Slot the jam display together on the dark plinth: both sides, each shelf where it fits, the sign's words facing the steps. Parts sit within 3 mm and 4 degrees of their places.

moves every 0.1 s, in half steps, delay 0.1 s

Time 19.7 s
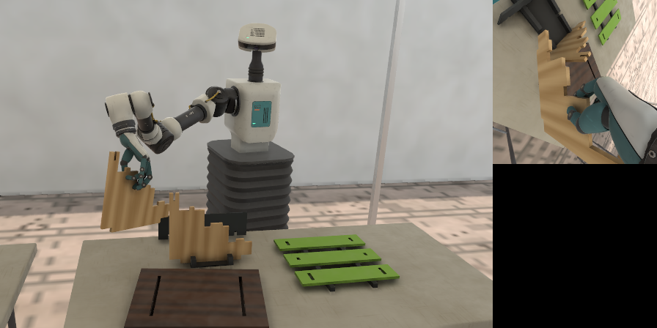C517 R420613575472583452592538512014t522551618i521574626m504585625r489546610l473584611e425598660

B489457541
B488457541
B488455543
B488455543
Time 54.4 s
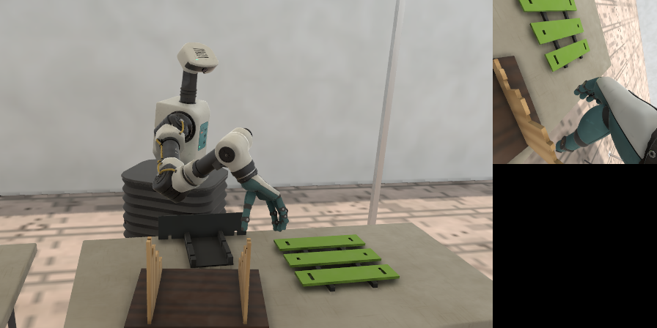C517 R521628541501592461588517544089t515494625i521599625m504599626r488600622l473598606e452620594

R545532552505532493500
R530524536505522495500
R518514522503514496500
R506506511
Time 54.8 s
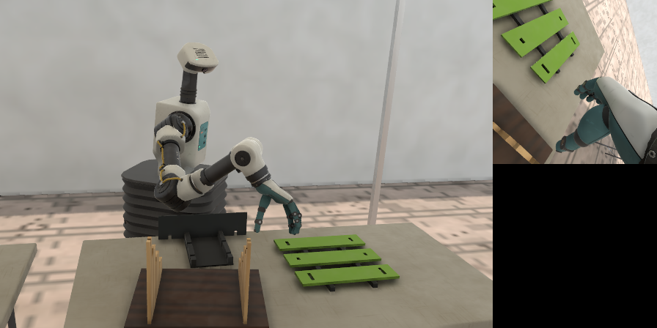C517 R529634550497594465596512525089t515494625i521599625m504599626r488600622l473598606e452627596

hold
hold
hold
hold
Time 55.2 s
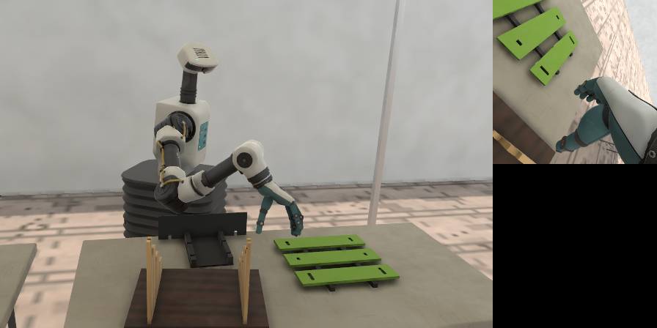C517 R530635551497594465596512524089t515494625i521599625m504599626r488600622l473598606e452627596

hold
R500496502
hold
R500496502
R500496502
hold
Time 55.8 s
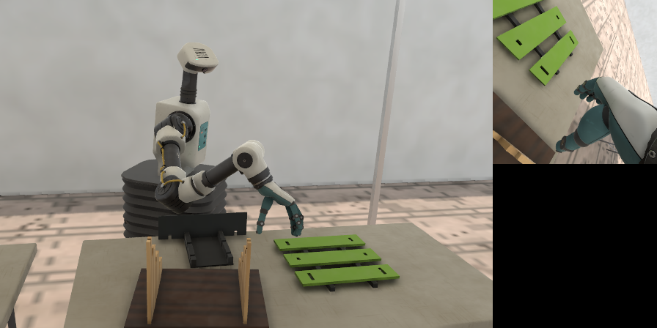C517 R530635551497594465596512524089t515494625i521599625m504599626r488600622l473598606e453627596

hold
hold
B500507496
B500520488
R500492508500500500500 B501534479
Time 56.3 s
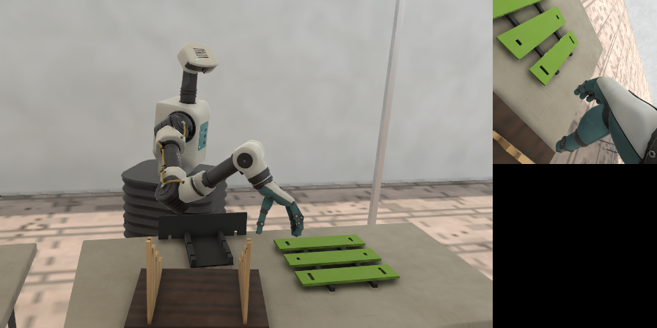C517 R528636551497594466597511522089t515494625i521599625m504599626r488600622l473598606e452627600

B501546472
B501556467
R499496506 B502561464
B502562463
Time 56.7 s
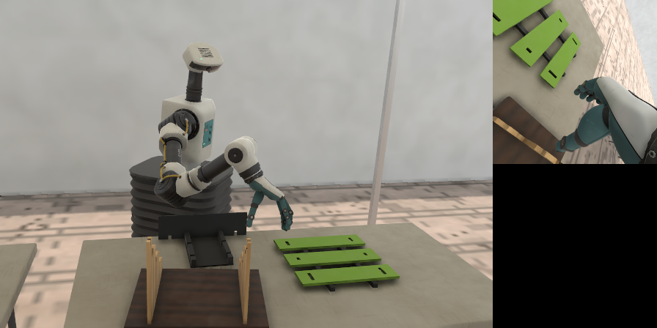C517 R520634567494594466598512513089t515494625i521599625m504599626r488600622l473598606e448628621

B502560463
B502554466
B501545472
B500535479
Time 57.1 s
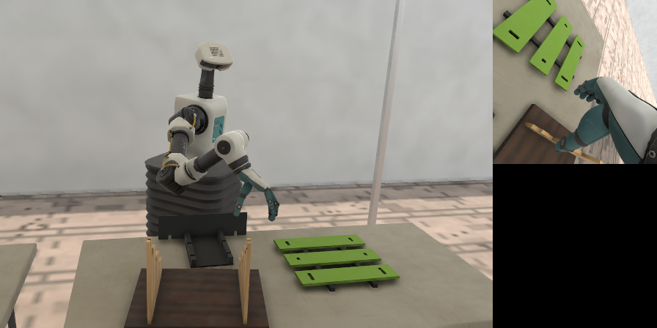C517 R512635582490594467599512503089t515494625i521599625m504599626r488600622l473598606e446627643

B500521488
hold
hold
hold
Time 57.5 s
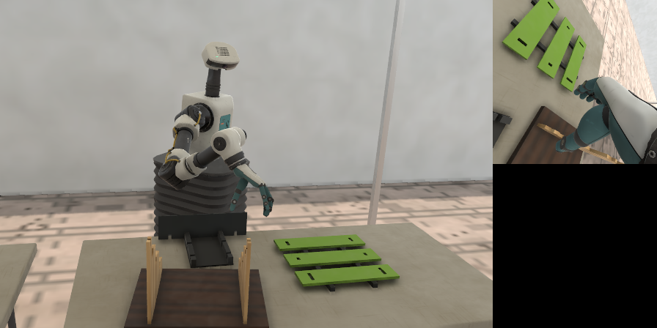C517 R511635585489594467599512501089t515494625i521599625m504599626r488600622l473598606e446627648

hold
hold
hold
hold
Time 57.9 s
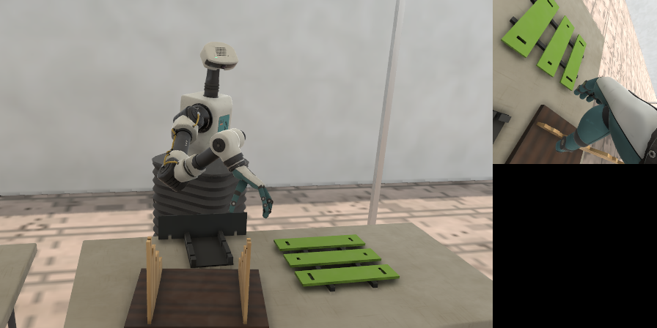C517 R511635586490594467599512501089t515494625i521599625m504599626r488600622l473598606e446627648

hold
hold
hold
R510496510500506498500
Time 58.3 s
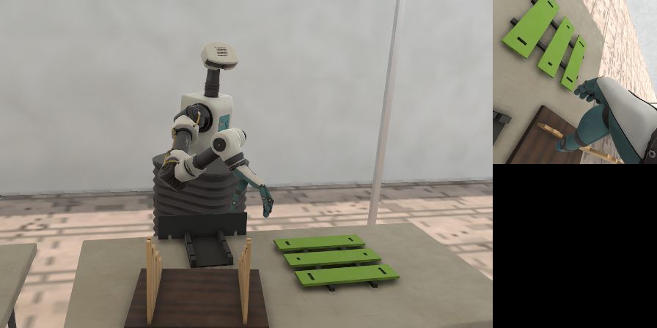C517 R511635585489594467599512501089t515494625i521599625m504599626r488600622l473598606e446627648

R523498519501514496500
R544502533503524494500
R563506545505534493500
R583510557506546489500
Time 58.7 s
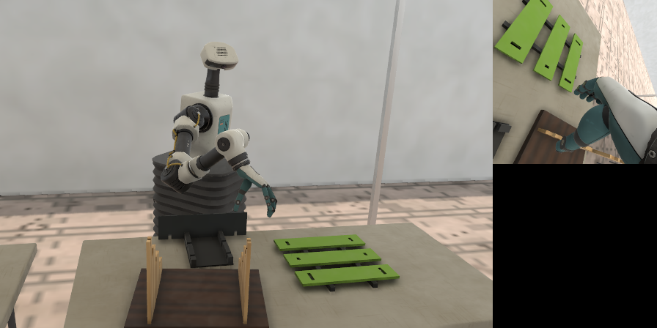C517 R519636591488595471599508485089t515494625i521599625m504599626r488600622l473598606e454633651

R593514565509552487500
R597518568509554487500
R593522565507554487500
R588528560507552487500
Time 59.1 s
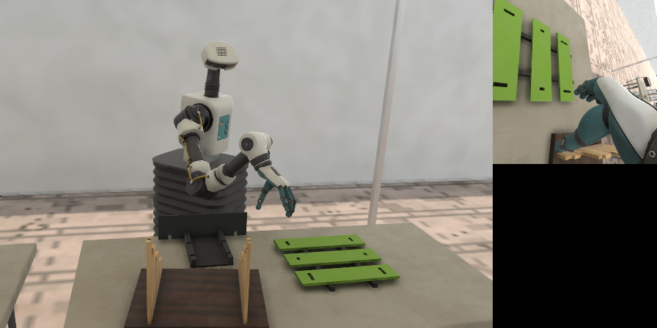C517 R538641604488598482587501450089t515494625i521599625m504599626r488600622l473598606e479644665

R586534560506550489500
R583536557506548489500
R582542559506548489500
R579546556506546489500
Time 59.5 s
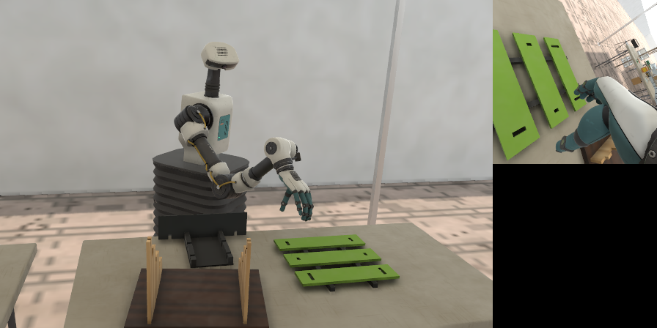C517 R556649616492599491564498423089t515494625i521599625m504599626r488600622l473598606e497648682

R579550554506546491500
R577556554506546489500
R575558553506544489500
R559556544504536491500
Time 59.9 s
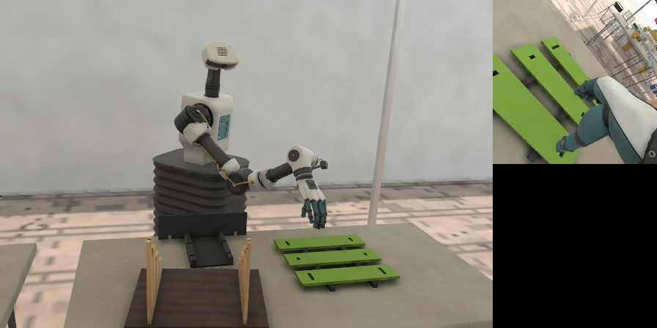C517 R570660626496600497540499408089t515494625i521599625m504599626r488600622l473598606e507646696

R543546531501526494500
R523532517501514496500
R510518510
R501506504500502498500
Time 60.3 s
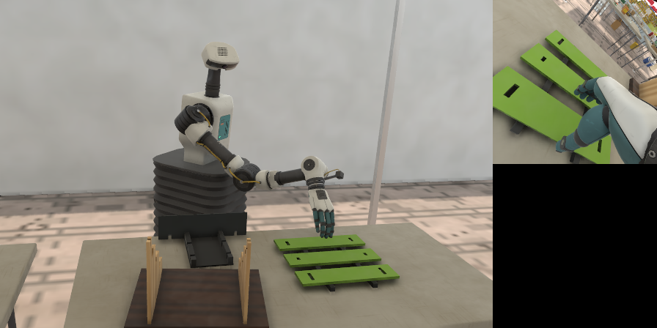C517 R579669632500600499524499403089t515494625i521599625m504599626r488600622l473598606e510645700

hold
hold
R497504504
R497512504
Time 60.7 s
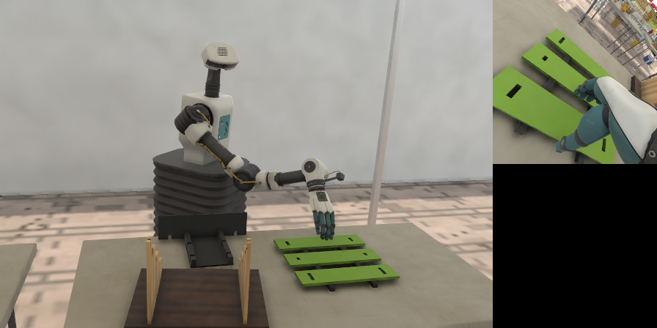C517 R579670632500600499524499403089t515494625i521599625m504599626r488600622l473598606e510645700

R497526504502500500500
R500534502
R500536502
R497532504
